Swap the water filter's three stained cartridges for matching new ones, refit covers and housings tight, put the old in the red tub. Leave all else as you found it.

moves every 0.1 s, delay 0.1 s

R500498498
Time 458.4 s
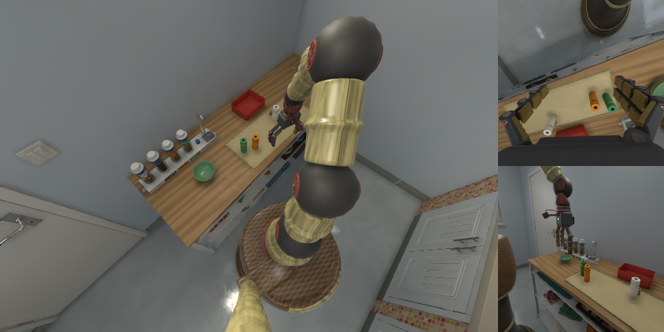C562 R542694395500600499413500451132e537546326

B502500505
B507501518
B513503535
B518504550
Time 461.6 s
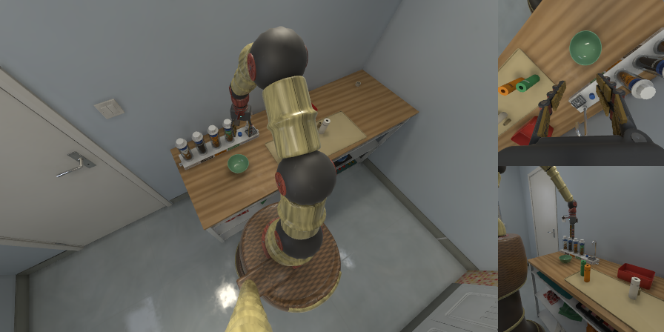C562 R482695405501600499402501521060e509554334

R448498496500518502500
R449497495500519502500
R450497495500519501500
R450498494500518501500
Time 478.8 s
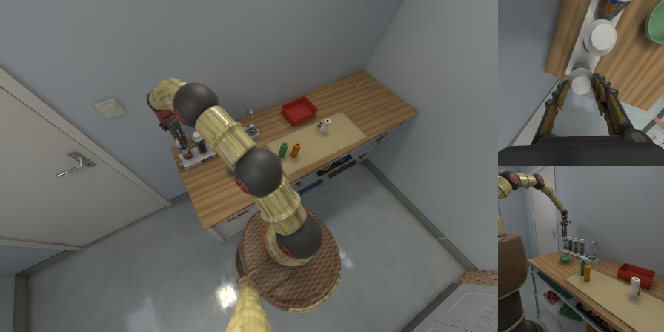C562 R402707401501600500568500427051e467583336

R502498499500555500500
R502498499500555500500
R502498499500556500500
R502498500500556501500
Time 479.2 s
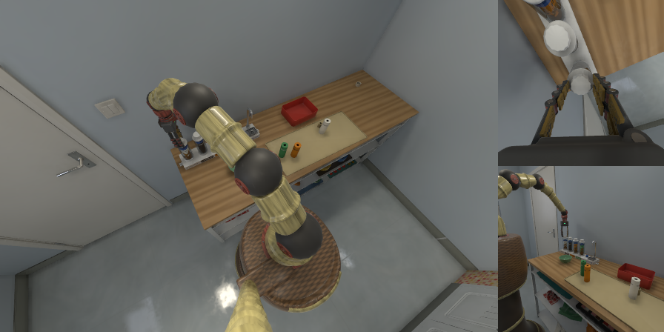C562 R403707401501600500491500400051e467584337

R502498500500555501500
R502498499500555500500
R501498499499555500500
R501498499500555501500
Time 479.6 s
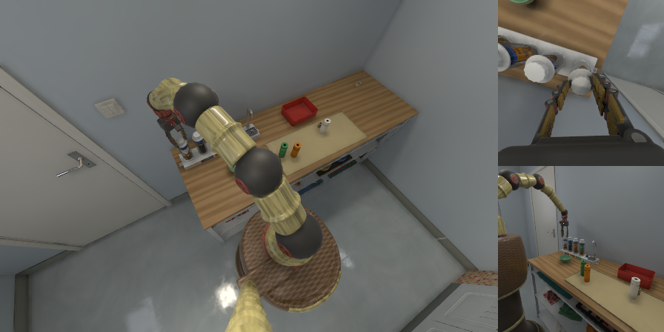C562 R402707401500600499420500440051e467584337

R502498500500555500500
R502498499500555500500
R502498499500555501500
R502498499500555501500
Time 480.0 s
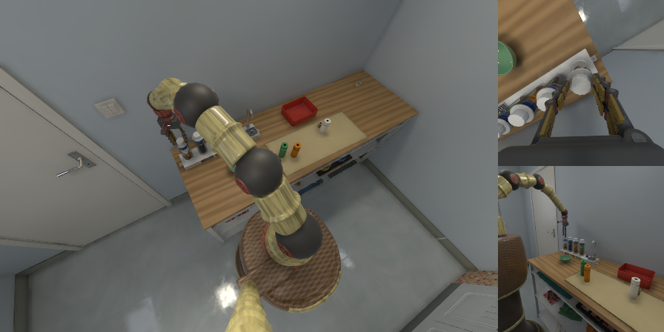C562 R403707401500600500402500519051e467583336

R502498500500555500500
R502498499500555500500
R501498499500555501500
R501498499500555501500
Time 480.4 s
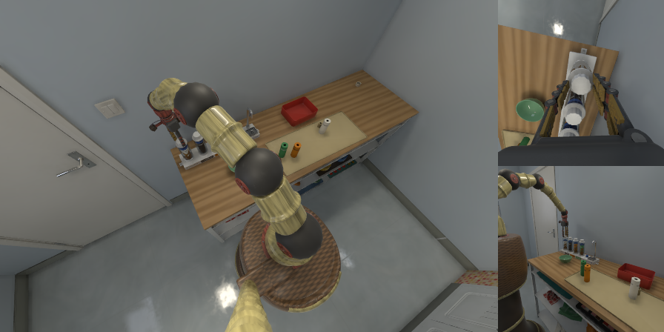C562 R403707401500600500448500585051e468583336

R502498499500555500500
R502498499500555500500
R501498499500556501500
R501498500500552501500
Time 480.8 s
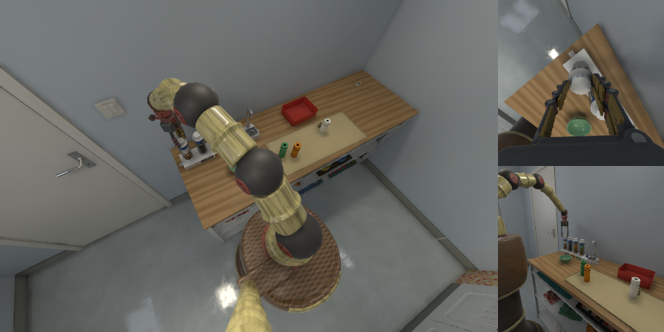C562 R403707401500600501529500596051e467583336

R502498500500532500500
R502498499500511500500
hold
R501497499500500500476
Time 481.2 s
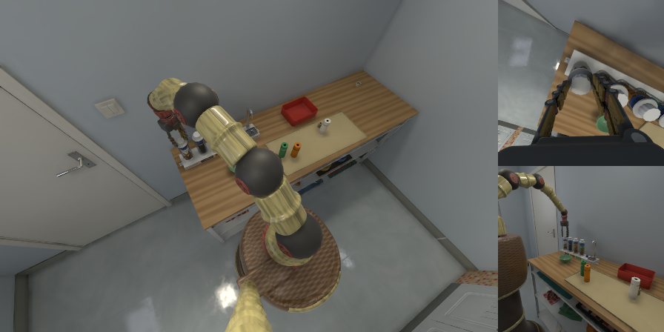C562 R403707401500600501555500584051e467583336

hold
R502498500
hold
hold
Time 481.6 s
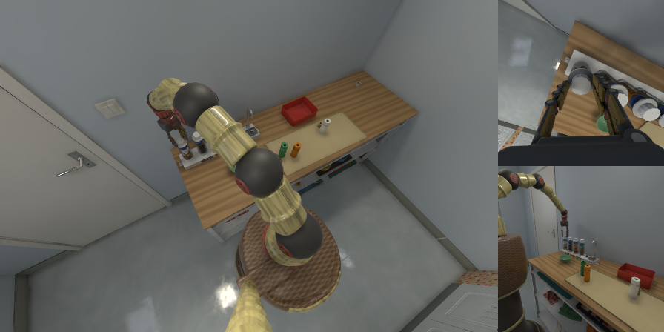C562 R403707401500600501555499584049e467583336

hold
hold
hold
hold
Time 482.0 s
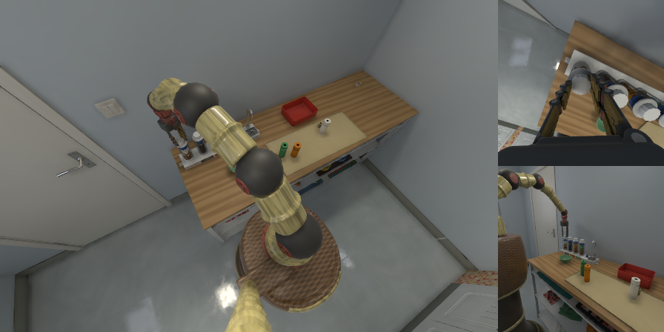C562 R403707401500600500555500584040e467583336

hold
hold
hold
hold
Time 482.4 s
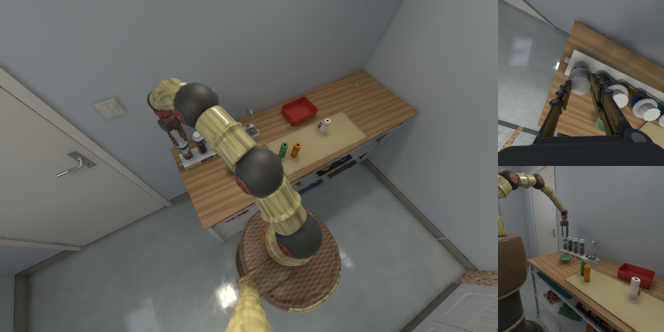C562 R403707401500600500555500584039e467583336

hold
R502498499
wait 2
R502497499500476500500
R502497499500453500500
R502497499500446500500
R502497499500445500500
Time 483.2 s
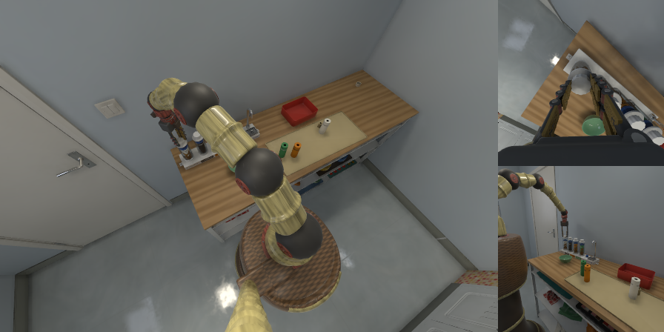C562 R403707401500600500513500599039e468583336

R502497499500445500500
R502497499500445500500
R502497499500445500500
R502497499500444500500
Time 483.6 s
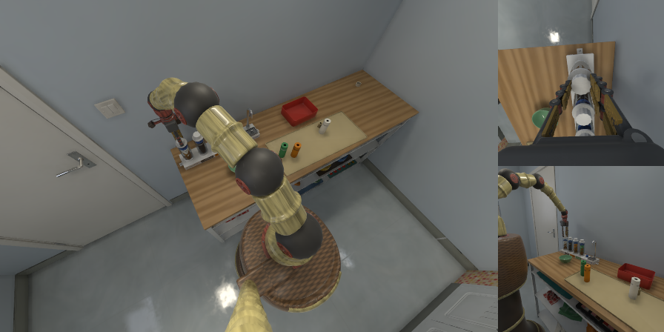C562 R403707401500600500435500576039e468583336

R502497499500444500500
R502497499500445500500
R502497499500445500500
R502497498501445500500
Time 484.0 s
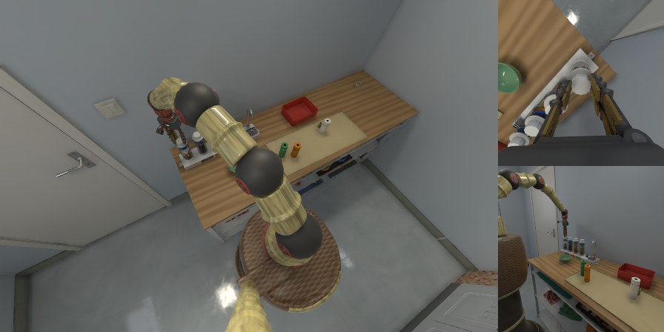C562 R403707401500600499400500503039e468583336

R502497498501445500500
R502497498500445500500
R502497498500445500500
R502497498500444500500
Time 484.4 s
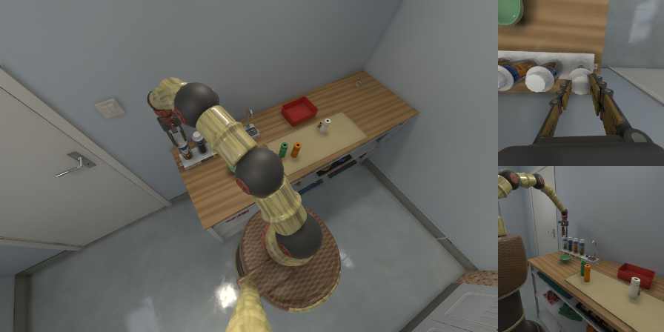C562 R403707400500600500430500428039e468583336

R502497498500444500500
R502497498500445500500
R502497498501445500500
R503497498501445500500
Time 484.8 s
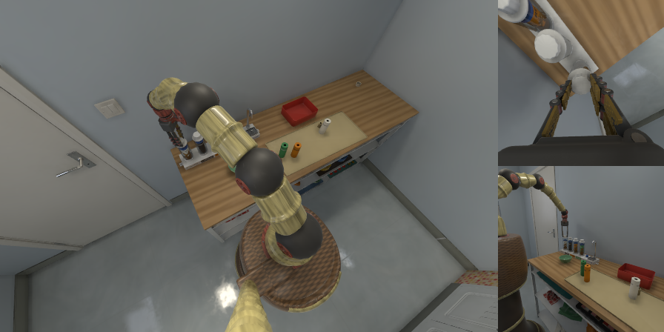C562 R403706400500600499507499400039e468583336

R503497498501445500500
R503497498501445500500
R503497498501445500500
R503497498501444500500
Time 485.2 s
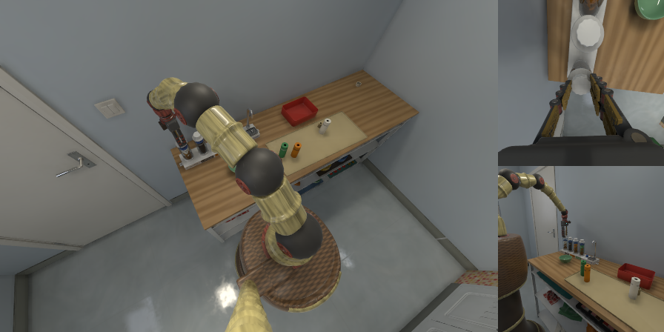C562 R403706400501600499578499438039e468583336

R503497498501444500500
R503497499501445500500
R503497499501445501500
R503497499501449501512
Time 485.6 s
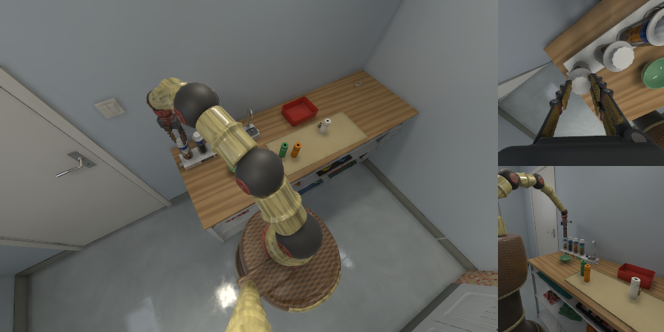C562 R403706400501600500599499517039e468583336

R502497499500468501500
R502497499500488500500
hold
Re496504505
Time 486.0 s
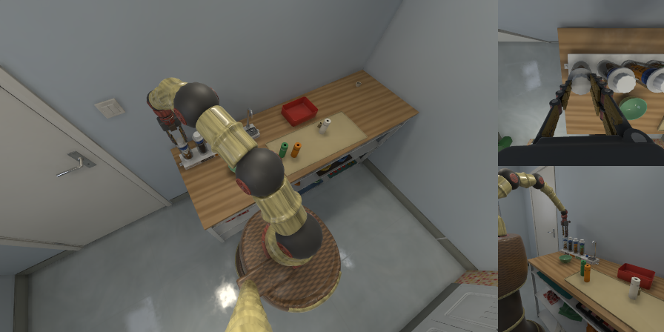C562 R403706400500600501584499554039e468583336

hold
hold
hold
hold
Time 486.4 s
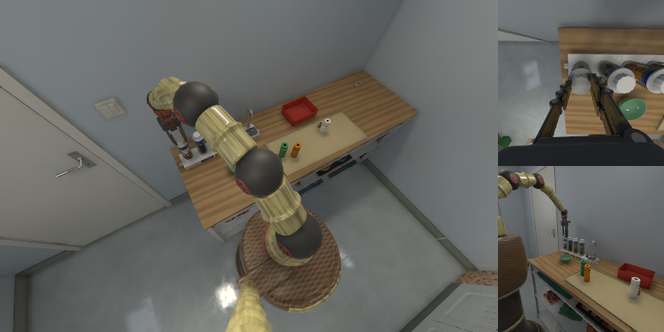C562 R403706400500600501584499554043e468582336

hold
R501499500500504500500
R501499499500522501500
R502499499500542501500
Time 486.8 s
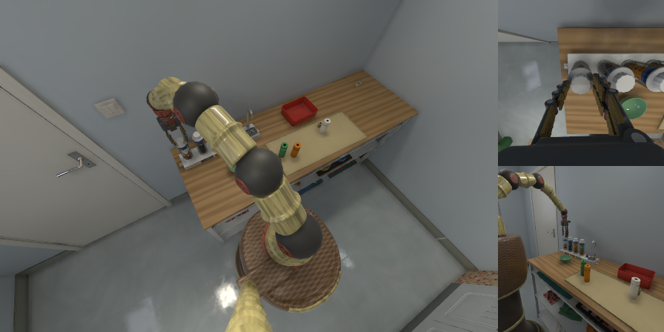C562 R403706401500600501588499548051e467582336

R502498499500551500500
R502497499500552500500
R501498500500552500500
R502498500500552500500
